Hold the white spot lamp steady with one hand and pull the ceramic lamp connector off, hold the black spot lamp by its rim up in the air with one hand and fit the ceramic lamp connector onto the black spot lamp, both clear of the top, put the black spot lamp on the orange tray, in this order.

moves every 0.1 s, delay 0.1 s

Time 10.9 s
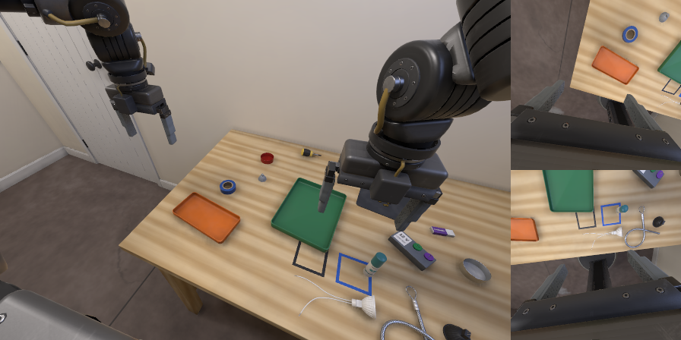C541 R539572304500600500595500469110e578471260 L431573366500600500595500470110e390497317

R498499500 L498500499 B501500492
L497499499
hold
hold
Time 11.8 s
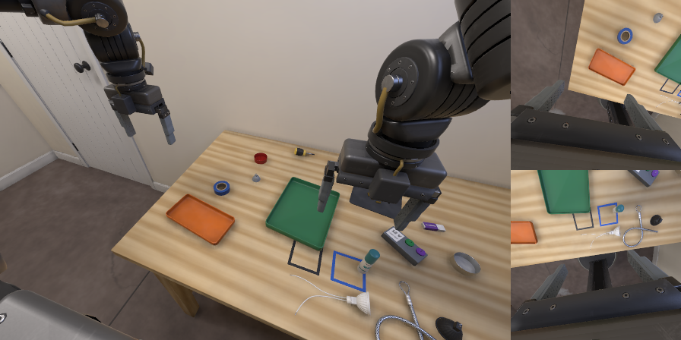C541 R539572304500600500595500469110e578471259 L430573366500600500595500470110e391497318

R502503499500523503500 L507503496500523499460
R506507498500535505500 L516506491500535498460
R509511497500541506500 L524510487500542497460
R510513495500546506500 L530513482500546497460e504500503
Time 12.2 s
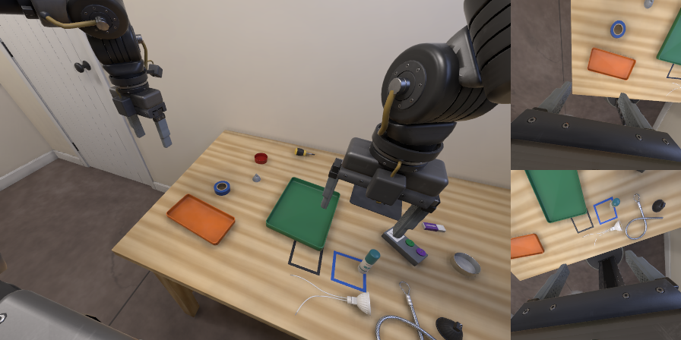C541 R540573304497600501584503446096e585474261 L433575364501600500584499446079e391497318

R511515495498547507500 L534515480501547497474e506504507
R512516495497546507500 L537516479501546496500e507508511
R513518495496546507500 L539518478501547496500
R513519495495547507500 L542518477502547496500e511510516
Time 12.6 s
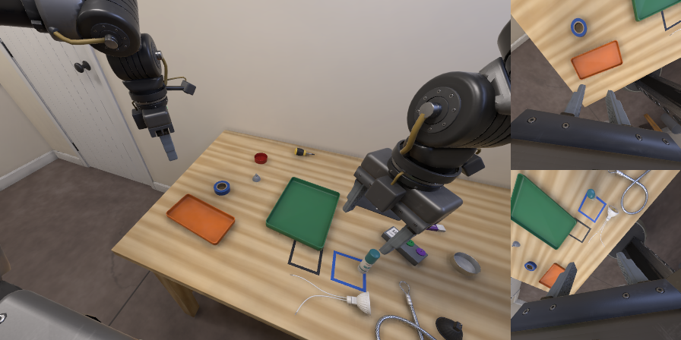C541 R544579302489599503535507407074e596479262 L446580357505600499535497406038e393499321

R513520494495546508500 L542519476503546496500e515512518
R514520494494546509500 L544520475503547495500e519510518
R514520494493546509500e535526502 L544520474503547495500e525505516
R515521494491546509500 L545520474504546495500e530503516
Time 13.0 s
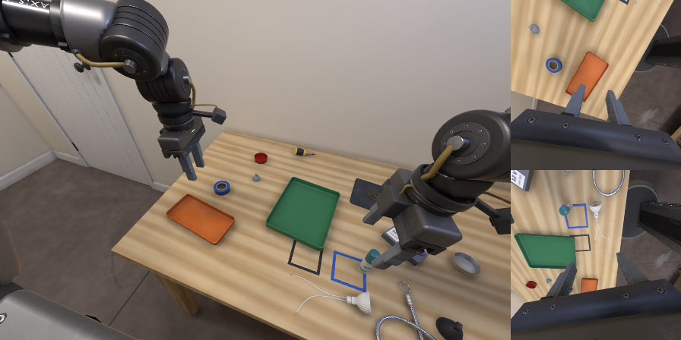C541 R549587300481598506472500404074e607486262 L463588347509600497471500404038e400502328

R515522494490545509500 L546521474505546495500e535504516
R514522494490545509500e533532498 L546522474505546495500e539506516
R513521494489545509500 L546522473505546495500e542507516
R514522494488545509500e533536495 L547522473506547495500e546509515
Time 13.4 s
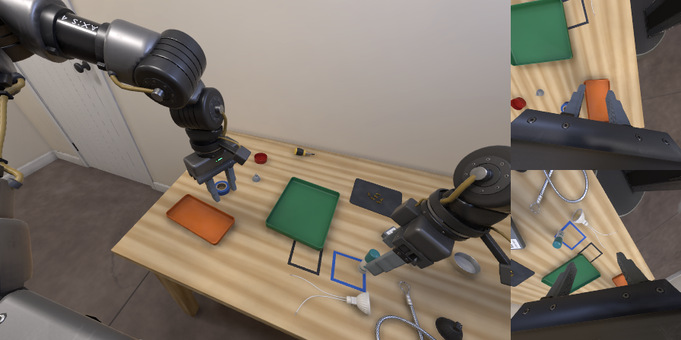C541 R555595298473596508422483439074e620497262 L480596337513599496420508441038e413504334

R515523494487544510500e532537492 L548522473506546495500e549510513
R514523494486544510500 L547523473506546494500e551512511
R514523494485543510500e528537488 L547523473507546494500
R513523494485543511500e527541485 L547523474508546494500
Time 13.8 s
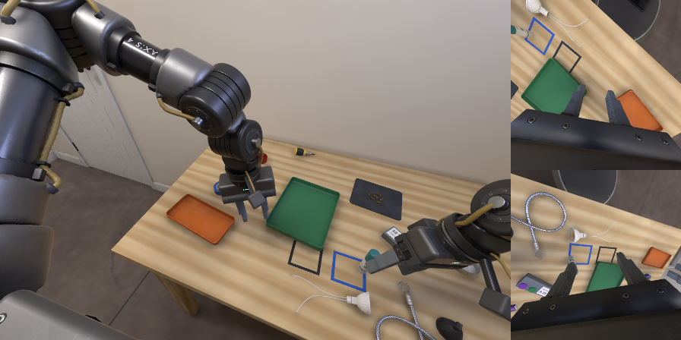C541 R560604295465593510406465499074e632511259 L499605326516598495401517501038e433508339

R513524494484543511500 L547524474508546494500
R513524495483542511500e523538482 L547524474509545494500
R512524495482541511500e519537482 L546525474509545493500
R511524495481541512500e518534479 L546525474510545493500
